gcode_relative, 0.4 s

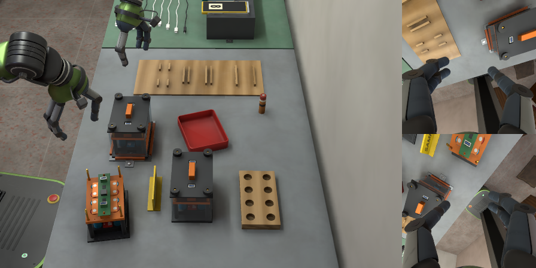R 529 -231 190, 0 0 -100, -65 -76 0, 70, tips 0 -44 145, 12 43 147, -12 43 147. L 576 76 188, -1 0 -100, -28 -96 1, 70, tips 0 44 145, 12 -44 147, -12 -43 147. Base. Camera 983 -1060 1004, -14 71 -69, 98 19 0

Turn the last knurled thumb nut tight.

M2
